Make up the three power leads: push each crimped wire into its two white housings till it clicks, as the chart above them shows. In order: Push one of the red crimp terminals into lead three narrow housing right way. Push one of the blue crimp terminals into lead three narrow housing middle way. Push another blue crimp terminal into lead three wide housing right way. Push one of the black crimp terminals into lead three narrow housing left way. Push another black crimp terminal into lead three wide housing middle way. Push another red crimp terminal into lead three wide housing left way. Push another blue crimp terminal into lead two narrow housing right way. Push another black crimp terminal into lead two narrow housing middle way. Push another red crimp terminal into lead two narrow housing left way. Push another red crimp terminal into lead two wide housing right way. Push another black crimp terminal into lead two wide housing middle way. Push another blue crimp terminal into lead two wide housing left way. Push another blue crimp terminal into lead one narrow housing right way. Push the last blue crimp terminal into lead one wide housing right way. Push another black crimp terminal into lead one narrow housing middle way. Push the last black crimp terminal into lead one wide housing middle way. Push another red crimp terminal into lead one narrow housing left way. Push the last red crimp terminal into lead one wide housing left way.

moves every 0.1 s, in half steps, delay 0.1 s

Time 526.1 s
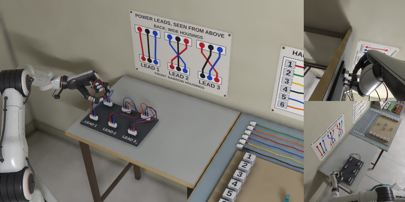C541 R431803612575541447563484576000t524556654i526577656m510564589r485561579l469560572e366717534

hold
hold
Rt501505498i501494498
Rt501504498i501495498
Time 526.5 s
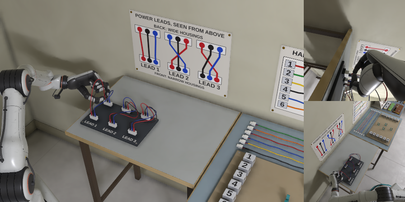C541 R431802612575541447563484576000t524556654i526577656m510564589r485561579l469560572e366717534

Rt502507497i502492496m500500501r500500501l501499501
Rt502510495i502490494
R499500497r500500499l501500500
hold
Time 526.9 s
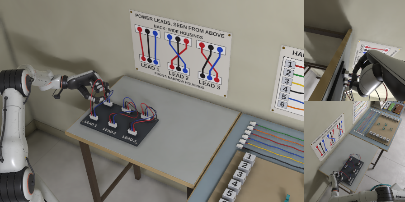C541 R431802612575541447563484576000t524556654i527576656m510564590r485561580l469559573e366717534

Rt503511495i502489494m500500499
R501500498t503514494i502487493
Rt503516492i503485491
Rt504518490i504483490
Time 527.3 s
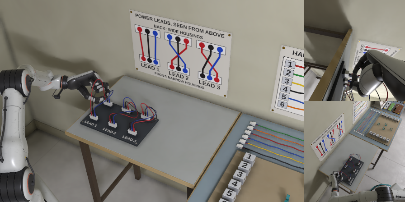C541 R431803612575541447563484576000t523556654i526575656m510564589r486561579l469559572e366717534

Rt506521488i504483489
Rt506523486i504481487
Ri504481488
hold
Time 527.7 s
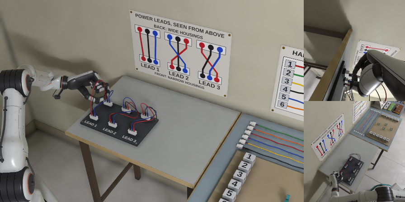C541 R431803612574541447563484576000t523556655i527574656m510564589r486561579l469559572e366717534

hold
R498500499
R497500501
hold
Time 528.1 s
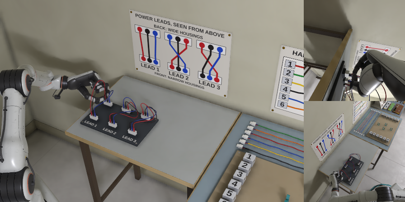C541 R431803612575541447563484576000t523556655i527574656m510564589r486561579l469559572e366717534

R496500502
hold
R496500502
hold
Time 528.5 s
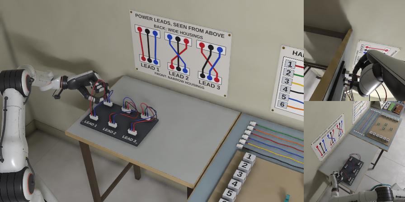C541 R431803612574541447563484576000t523556655i527574656m510564589r486561579l469559572e366717534

R496502502
hold
R496504502
hold
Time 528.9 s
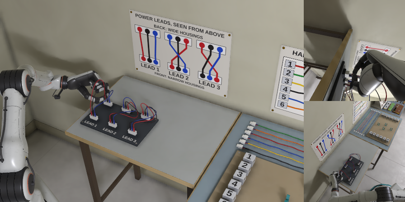C541 R431803612575541447563484576000t523556655i527574656m510564589r486561579l469559572e366717534

R495504501
R496504500
R497506498t508523485
R497506501
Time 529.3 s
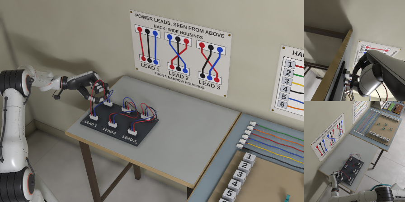C541 R431804612575541447563484576000t522556655i527574656m510564589r486561579l469559572e366717534

hold
hold
R497504501
hold
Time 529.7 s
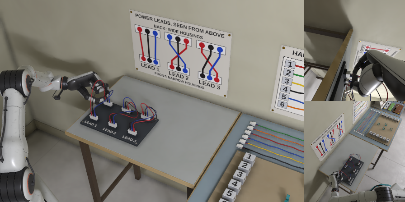C541 R431804612575541447563484576000t522556655i527574656m510564589r486561579l469559572e366718535

hold
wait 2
R498504499t508524485i504482489
R499504497
R499506497
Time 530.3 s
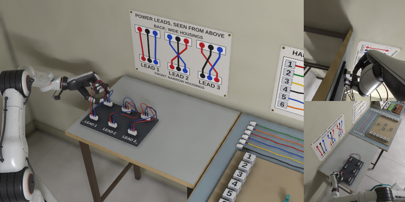C541 R431804612575541447563484576000t522556655i527575656m510564589r486561579l469559572e366718534

R498506496
R499508495
hold
R499510497
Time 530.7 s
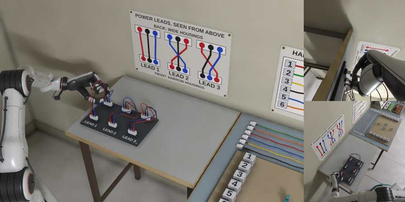C541 R431804612575541448562484576000t522557655i526575656m510564589r486561579l469559572e366717534

R501510498
R500512500
hold
R499512497
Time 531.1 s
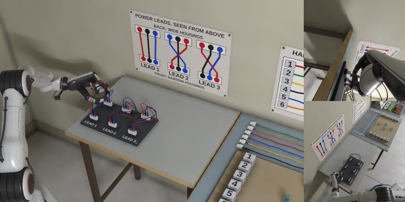C541 R431804612575541448563484576000t521557655i526575656m510564589r486561579l469559572e366718535

R499512495t510523484
Rt507521486i505480486
hold
R499514497
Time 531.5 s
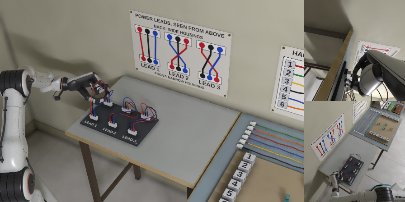C541 R431805612575541448562484576000t521557654i526575656m510564589r486561579l469559572e366718535

hold
R499512497
hold
hold
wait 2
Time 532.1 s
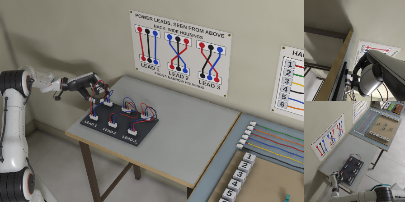C541 R431805612575541448562484576000t520557654i526575656m510564589r486561579l469559572e366718535

hold
Rt504511494i502489494
R499508497t500499500i500499500l500500501
R500506496i500501500l500500501
R500502496t501498500i500502500l501500500
Rt501498500i500502500l501500500
R500496496t500497500i499503500
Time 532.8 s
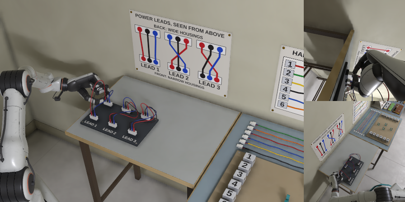C541 R431806612575541448562484576000t519556654i526576656m510564589r486561579l469559573e366718535

R500494496t502494500i499508500m500498506r500498505l501498503
R499492497t503495500i499508500m499499508l500498504
R500490500492502505500t503497500i499505500m499499508r500496506l501497508
R502488501483506509500t503499500i500501500m500500505r500499508l500499505
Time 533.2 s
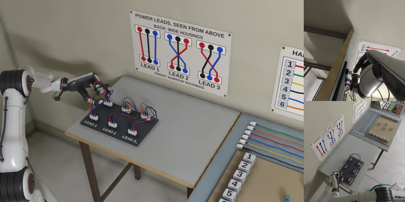C541 R431805612575541447563484576002t522550654i525584656m509562594r486559583l469558575e366718535

R503488502480508509500i500499500m500500503r500499506l501500504
R502488501480508509500m500500503r500501505l501500502
Rm500500503r500500503l501500502
R501496498496500502500i500499500m500500503r500500503l500500502
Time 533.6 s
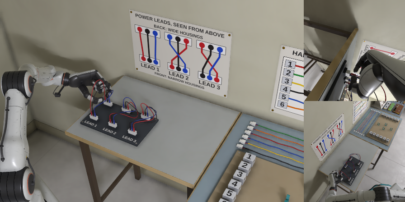C541 R431803612569538438567499574003t524549654i525585657m509562599r486557591l469556581e367721537

Rm500500503l500500502
Rm500500503
Rm500500503l501499501
hold
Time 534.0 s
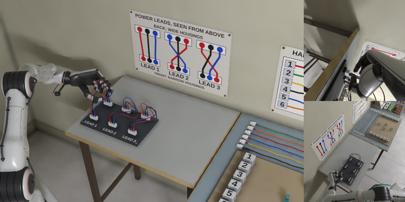C541 R431803612568537437567501574003t524549654i525585657m509562604r486557594l469556584e367721537

hold
R500496500501500498500
R502494501
hold
hold
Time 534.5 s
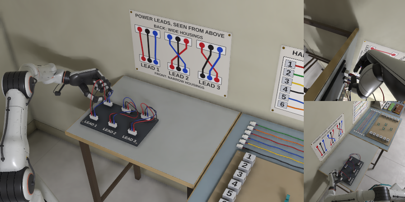C541 R431802613569537438567500574003t524549654i525585657m509562605r486557594l470555584e367721537

R499498497
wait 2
Rt500504500i501495500
hold
Rt500504501i501495500
Rt500503501i500495500
Rt500503500i500495500
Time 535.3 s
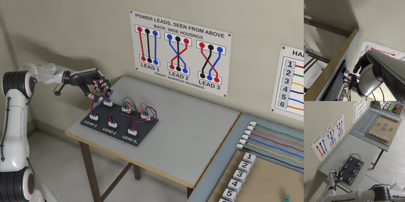C541 R431802613569537438567500574000t524553654i526580657m509562605r486557594l470555584e367721537

Rt500499499i500499499
Rt501502498i501498498m500500499r500500499l500500499
Rm500500498r500500497l500501498
Rt500504499i500497499m500500497l500501498
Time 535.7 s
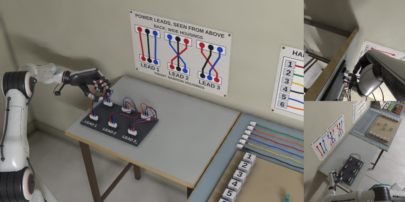C541 R431802613569537438567500574000t524554654i527577656m509562605r486557594l470555584e367721537

Rr500501497l501500498
hold
Rm500500499
Ri500498499
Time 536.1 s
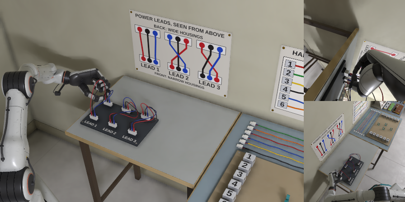C541 R431802613569537438567500574000t524555654i527575656m509562602r486558590l470556581e367721537

R499498497504500498500
R499498495509500493500
R500498496507500492500t501504499i501497499r500500499
Rt501505498i501496498m499500499l500501499
hold
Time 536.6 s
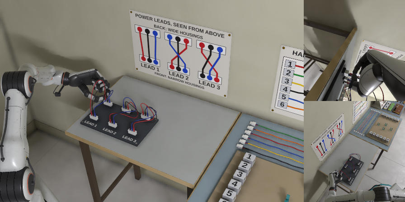C541 R431802612570537439567495574000t524555654i527575656m509562601r486558590l470556581e367721537

R499500497t501506497i501495497m500500498r500500499
R499500495t501507497i501494497m500500498r500500498l501500499
hold
Rt501508497i501493497m500500499l500500499
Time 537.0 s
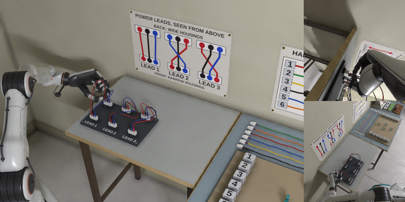C541 R431802612570537439567495574000t524555654i527575656m509562599r486558589l470557580e367721537

R499500497i501492496m500500499r500501499l500500499
R501500498t501508496
R503500499t502509496i502491495m500500499r500501499
hold
R500502496t502510495i502490494m500500498r499500499l501501499
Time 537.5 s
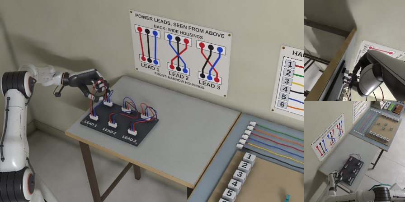C541 R431802612570537439567495574000t524555654i527575657m509562598r486559587l470557579e367721537

R499502495
R497504493t502511494i501489493r500500498l500500499
R499504495
R500504496t503513494i502488493m500501499l500500499
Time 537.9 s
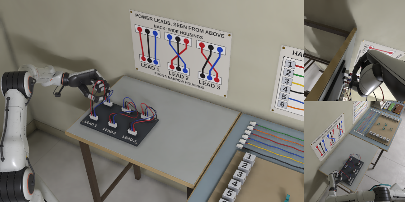C541 R431802612570537439567495574000t524556654i527575657m509562596r486559586l470557578e367721537

R503504499
R503506499t504513493i503487492m500500499r499501499l501501499
hold
R500506496t505514492i499485490m500500499r500501499l501500499
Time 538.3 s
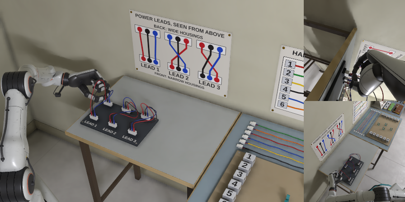C541 R431803613570537439567495574000t523556654i531575657m509563595r486559585l469557577e367721537

R500506493t506516492m500500499
R501504491
R501500494t504517491i502488493m500500499r500500499l500501499
R503502495m500501498r499501498
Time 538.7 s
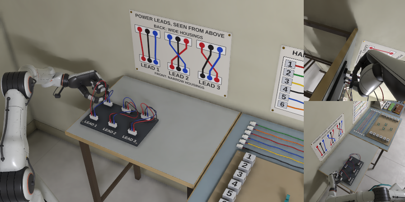C541 R430804612570537439567495574000t523557654i527572654m509562594r486559584l470558576e366722537

R505502496t505518491i503487493
Ri503486492l501500499
Rt505519490m500500499r500500499
Ri503485491
Rt505520489m500500499l500500499
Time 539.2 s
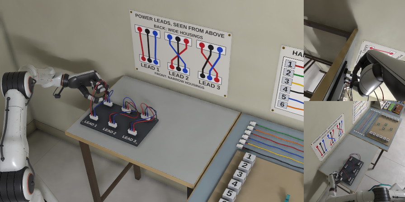C541 R430804612570537439567495574000t522557654i527571654m509563591r486560582l469558574e366722538

Ri503484490r500501499
Rt505521489m500500499
Rt505521488i503483489r500501499
R501498498t505522488m500500499l500501499
Ri503482489r500500499
Rm500501499r500500499
R502498497t506523487i504481488
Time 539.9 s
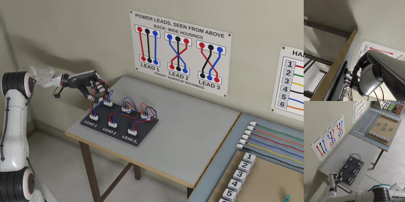C541 R430804613570537439567495574000t522557654i528571655m509563590r486561580l468559573e366722538

hold
R501498498
hold
Rr499501499
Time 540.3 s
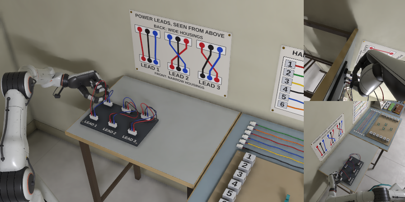C541 R430804613570537439567495574000t522557654i527571655m509564589r486561580l468560573e366722538

Rt506522487i504482487
R499498497t506521487i505483487
Ri505484488
Rt506520487
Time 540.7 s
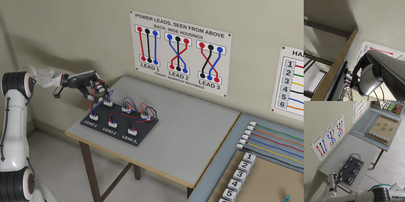C541 R430804613570537439567495574000t522557654i527571655m509564589r485561580l468560573e366722538

Rt506519487i505485488
Rt505518488i505486489r501500500
R505496496t504510492i503493493m500499503r501499502l500499502
R508496495t502497498i501507500m500499505r501498504l501496505
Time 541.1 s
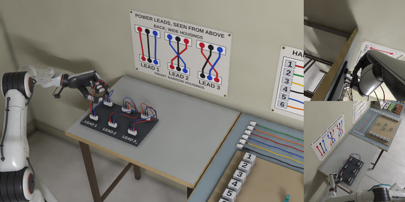C541 R430804613570537439567495574000t522558653i527572654m509564589r486561580l468560573e366722538

Rt501486502i499518504m499498513r500497512l501497506
Rt500486503i496519505m499499509r500497510l501498509
Rt500490503i497511503m500500508l501499507
Rt500498501i498501500m500500505r499500503
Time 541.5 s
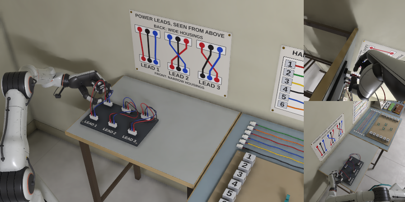C541 R431804612570537439567495574009t523545654i527589657m509562601r486557591l469556582e367722537

Rt500502500i499498500l501500502
Rt501503500i500497500r500500502
Ri500498500
R499496497t501502500
hold
